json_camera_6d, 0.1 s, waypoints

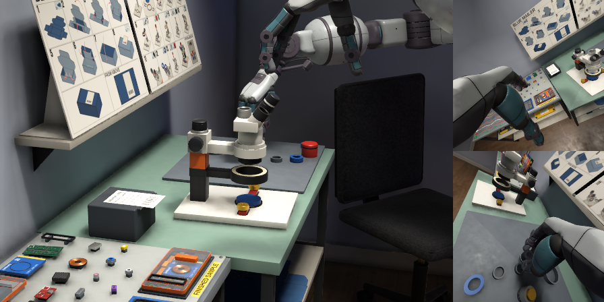R 82 -55 2098, -3 96 29, -72 18 -67, 21, tips 21 35 153, 34 78 155, 9 77 154. L 148 -148 1282, -1 95 30, 98 8 -21, 119, tips 22 14 152, 30 -130 154, 6 -130 154. Base. Camera 662, 1 -96 -30
{"right": {"position": [0.082, -0.055, 2.098], "rotation": [0.690, 0.227, -0.687, -0.724, 0.181, -0.666], "gripper": 0.021, "thumb": [0.021, 0.035, 0.153], "index": [0.034, 0.078, 0.155], "middle": [0.009, 0.077, 0.154]}, "left": {"position": [0.148, -0.148, 1.282], "rotation": [0.221, -0.288, 0.932, 0.975, 0.079, -0.207], "gripper": 0.119, "thumb": [0.022, 0.014, 0.152], "index": [0.030, -0.130, 0.154], "middle": [0.006, -0.130, 0.154]}, "base": [0.000, 0.000, 0.000]}

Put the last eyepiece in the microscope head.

{"right": {"position": [0.100, -0.091, 2.023], "rotation": [0.615, 0.267, -0.742, -0.781, 0.083, -0.618], "gripper": 0.007, "thumb": [0.024, 0.050, 0.150], "index": [0.033, 0.069, 0.153], "middle": [0.009, 0.072, 0.152]}, "left": {"position": [0.148, -0.148, 1.282], "rotation": [0.219, -0.286, 0.933, 0.976, 0.077, -0.206], "gripper": 0.119, "thumb": [0.022, 0.014, 0.152], "index": [0.030, -0.130, 0.154], "middle": [0.006, -0.130, 0.154]}, "base": [0.000, 0.000, -0.001]}
